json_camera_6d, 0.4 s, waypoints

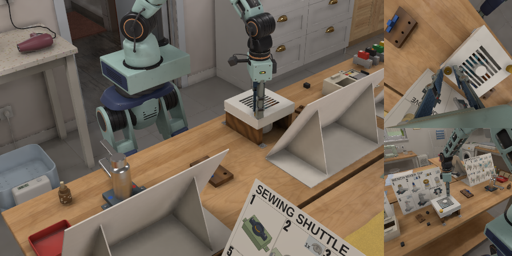R 214 -63 1543, 5 84 54, -9 -54 84, 32. Base. Camera 921, -5 -84 -54
{"arm": {"position": [0.214, -0.063, 1.543], "rotation": [-0.995, 0.093, -0.047, -0.090, -0.536, 0.839], "gripper": 0.032}, "base": [0.000, 0.000, 0.000]}

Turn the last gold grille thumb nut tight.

{"arm": {"position": [0.193, -0.126, 1.532], "rotation": [-0.995, 0.094, -0.045, -0.089, -0.535, 0.840], "gripper": 0.075}, "base": [0.000, 0.000, 0.000]}
